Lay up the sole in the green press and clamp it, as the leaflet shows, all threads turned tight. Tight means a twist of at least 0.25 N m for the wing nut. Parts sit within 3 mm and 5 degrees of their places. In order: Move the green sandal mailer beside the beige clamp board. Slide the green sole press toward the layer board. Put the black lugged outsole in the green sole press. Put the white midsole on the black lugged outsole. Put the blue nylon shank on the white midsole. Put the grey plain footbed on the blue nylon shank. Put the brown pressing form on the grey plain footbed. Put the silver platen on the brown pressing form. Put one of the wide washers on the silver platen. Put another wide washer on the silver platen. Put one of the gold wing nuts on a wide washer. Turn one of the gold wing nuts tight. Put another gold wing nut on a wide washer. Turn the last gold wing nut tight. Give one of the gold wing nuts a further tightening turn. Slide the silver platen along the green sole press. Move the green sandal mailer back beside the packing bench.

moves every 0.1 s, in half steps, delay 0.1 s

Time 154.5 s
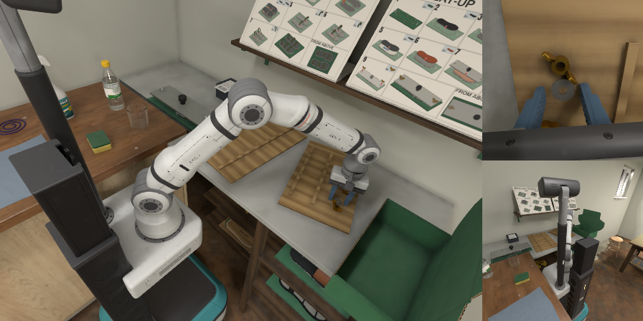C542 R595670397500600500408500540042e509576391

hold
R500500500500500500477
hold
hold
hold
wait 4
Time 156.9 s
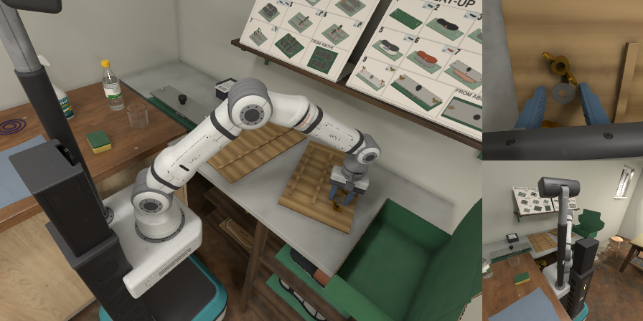C542 R595669397500600500408500540041e509576391

R497462492
R496464485
R492472481
R494484485
hold
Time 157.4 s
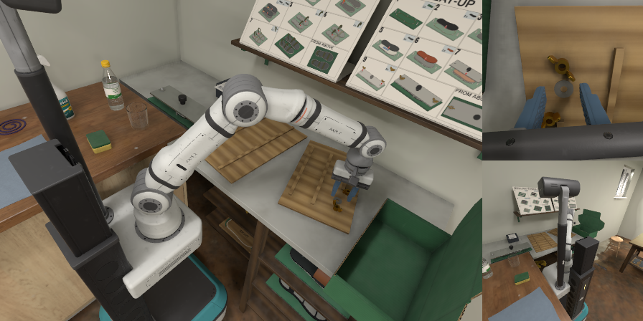C542 R594661393500600500408500540041e506574390

hold
hold
R505514511
R508530519
R509540523
R508538517
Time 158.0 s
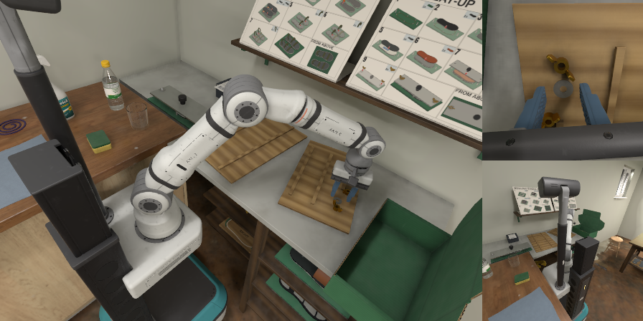C542 R595664395500600500408500540041e507574390

R505530509
R501522504
hold
hold
R500500500
